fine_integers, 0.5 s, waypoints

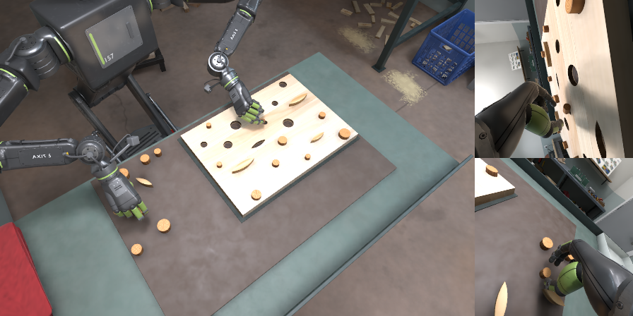R 467 -287 58, 4 0 -100, 98 -17 4, 33, tips 15 23 124, 24 70 125, 6 71 126, -10 40 66, -21 39 60. L 521 207 77, 63 52 -58, -64 77 0, 17, tips 15 -24 124, 15 -69 125, 6 -43 75, -10 -40 66, -21 -39 59. Base. Camera 921 -352 937, -34 38 -86, 74 67 0
46746,-28651,5810,23884,20029,427,3264,1464,2301,12435,2357,7026,12525,601,7102,12551,-980,4026,6599,-2148,3931,5971,52105,20654,7653,-7485,20822,3846,1711,1474,-2426,12436,1521,-6932,12547,608,-4341,7459,-1025,-3990,6592,-2113,-3892,5934,0,0,0

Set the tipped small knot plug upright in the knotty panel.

46749,-28647,5809,23886,20032,428,3251,1467,2359,12471,2353,7040,12571,598,7100,12554,-981,4026,6607,-2127,3932,5978,52089,20679,6393,-7181,20925,3714,1808,1456,-2361,12445,1499,-7001,12553,600,-4336,7475,-1033,-3962,6581,-2079,-3893,5934,6,8,1
